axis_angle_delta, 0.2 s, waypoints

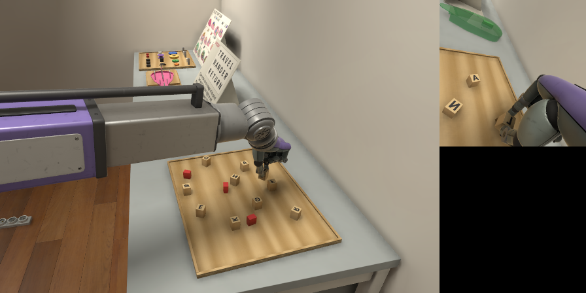R 791 3 907, 2 1 -100, 92 39 2, 0, tips 15 32 122, 16 63 122, 7 32 74, -8 28 68, -17 31 59. Base. Camera 329 -473 1385, 47 70 -53, 83 -55 1

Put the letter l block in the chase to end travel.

position: -0.1 6.7 0.3; rotation: 0.07 -0.23 -0.97 7.2; gripper: 0.0; thumb: 0.1 0.8 -0.2; index: 0.1 -0.6 -0.2; middle: 0.0 0.1 -0.2; ring: 0.0 0.0 -0.3; little: 0.0 0.0 0.1
base: 0.0 0.0 0.0
